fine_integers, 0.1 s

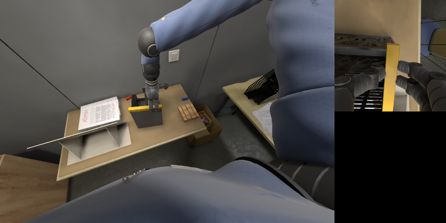R 542 41 1180, -5 7 -100, -100 -9 4, 16, tips 0 -18 175, 15 20 178, -15 19 178. Base. Head -5 56. Camera 129 -10 1729, 55 -5 -83, -9 -100 0
54224,4055,117995,-23007,21109,1308,1556,0,-1837,17547,1517,1991,17774,-1517,1947,17773,0,0,0,-879,9788

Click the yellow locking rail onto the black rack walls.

54191,4188,117808,-23063,21076,1198,72,0,1267,15943,1517,-919,16475,-1517,-934,16386,1,4,0,-874,9787
